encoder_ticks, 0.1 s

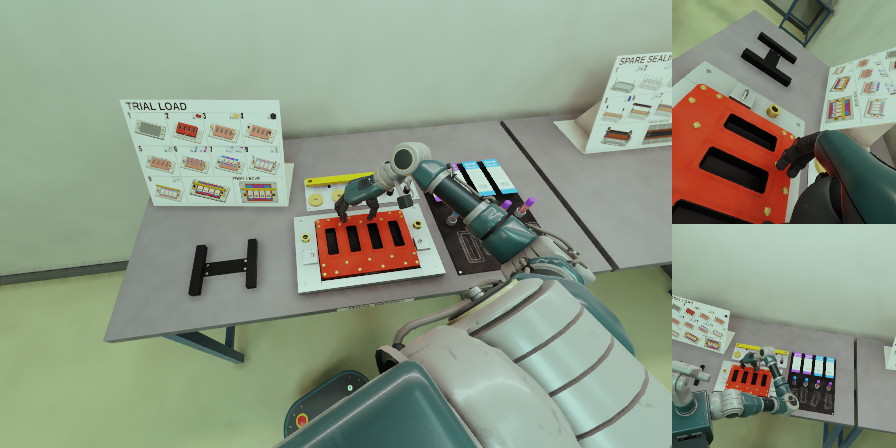R joints 4 52 -4 98 82 -72 -52, 451 -300 945, -2 1 -100, 52 86 0, 54, tips 15 12 124, 24 81 126, 6 81 125, -10 41 61, -22 40 56. Torso joints 832. Base. Head -30 56. Camera 113 -41 1541, 48 -27 -83, -50 -87 0
2091,2639,1998,3167,2978,1224,1452,54,15,12,124,24,81,126,6,81,125,-10,41,61,-22,40,56,832,0,0,2048,1708,2686

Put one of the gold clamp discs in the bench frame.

2195,2600,1949,3082,2920,1238,1506,55,15,12,124,24,82,126,6,81,125,-10,40,65,-22,40,58,832,0,0,2048,1710,2685
